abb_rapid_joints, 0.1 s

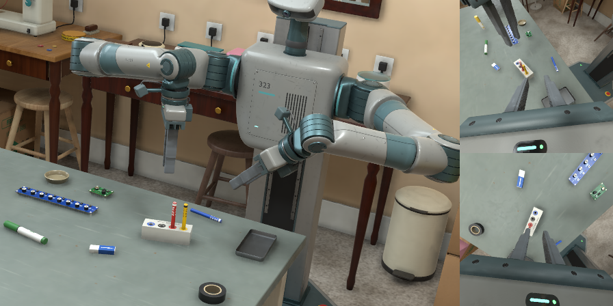R joints 101 36 -83 106 102 -100 133, 567 -160 200, 1 0 -100, -88 -48 -1, 32. L joints 91 37 -79 97 -53 72 -53, 566 33 205, -24 -67 -71, -94 34 0, 40. Torso joints 560. Camera 2142 476 931, -89 -27 -37, -33 94 11
T_ROB_R: MoveAbsJ [101.4,35.8,-82.9,105.9,102.4,-100.3,133.1], vmax, fine, tool0;
T_ROB_R: g_MoveTo 32.0;
T_ROB_L: MoveAbsJ [90.7,37.3,-79.4,96.9,-53.2,71.8,-52.6], vmax, fine, tool0;
T_ROB_L: g_MoveTo 40.0;
Set_torso [560.0];

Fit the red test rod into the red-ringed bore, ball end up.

T_ROB_R: MoveAbsJ [102.6,36.7,-83.3,106.0,103.6,-100.6,132.5], vmax, fine, tool0;
T_ROB_L: MoveAbsJ [90.7,37.3,-79.5,96.8,-53.2,71.8,-52.7], vmax, fine, tool0;
